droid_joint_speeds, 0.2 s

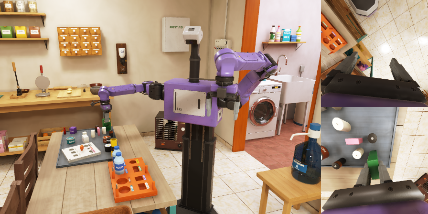R joints 97 147 82 111 48 108 -34, 104 -645 932, 0 0 -100, -58 -81 0, 26. L joints 152 33 38 80 -4 -115 62, 519 273 1231, 0 0 -100, 0 100 0, 94. Torso joints 768. Base. Camera 1445 456 1534, -86 -42 -29, -44 90 0

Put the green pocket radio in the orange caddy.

[-0.07, -0.01, 0.13, 0.03, 0.04, 0.10, -0.03, 0.77, 0.00, 0.00, 0.00, 0.00, 0.00, 0.00, 0.00, 0.00, 0.000, 0.000, 0.000, 0.00]
